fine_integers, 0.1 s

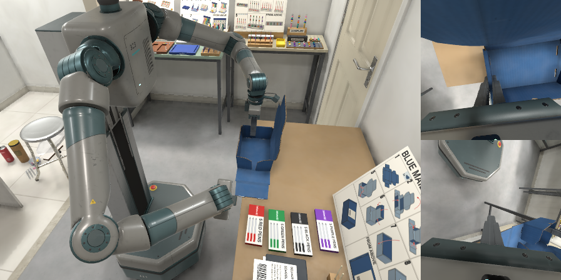R 455 -198 760, 0 62 -79, 1 79 62, 0. L 528 163 817, 0 0 -100, 0 -100 0, 9. Base. Camera 540 -838 1590, -16 75 -64, 98 18 -4
45528,-19845,75958,156,29692,10225,0,52813,16262,81685,31414,-49,34,852,0,0,0

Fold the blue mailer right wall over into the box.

46248,-19947,75965,159,29696,10226,15,52820,16265,81686,31414,-52,35,0,-2,-4,1
